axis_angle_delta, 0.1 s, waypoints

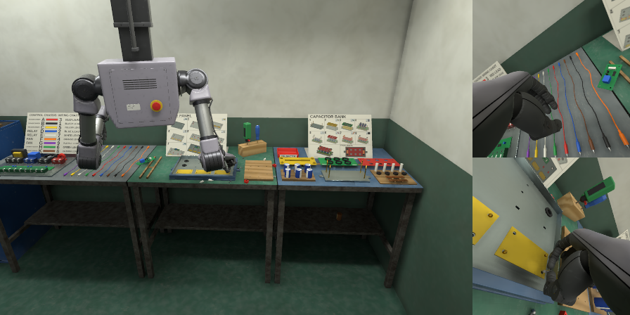R 256 -402 817, -16 -32 -94, 86 -50 2, 0, tips 15 36 108, 21 54 110, 5 44 67, -12 41 60, -27 39 55. L 460 310 1008, 0 0 -100, -100 0 0, 19, tips 15 -30 124, 22 -63 125, 5 -64 125, -12 -63 122, -32 -65 109. Base. Camera -1302 -136 1599, 90 -18 -40, -20 -98 -1

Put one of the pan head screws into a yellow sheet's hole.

right position: -0.1 -0.4 -0.4; rotation: 0.59 -0.78 -0.20 0.4; thumb: 0.1 0.3 -0.1; index: 0.0 -0.3 -0.2; middle: 0.0 0.0 0.0; ring: 0.0 0.0 0.0; little: 0.0 -0.1 0.1
left position: 0.0 -0.1 0.0; gripper: 1.9; thumb: 0.0 0.0 0.0; index: 0.0 0.0 0.0; middle: 0.0 0.0 0.0; ring: 0.0 0.1 0.0; little: 0.0 0.1 0.0
base: 0.0 0.0 0.0
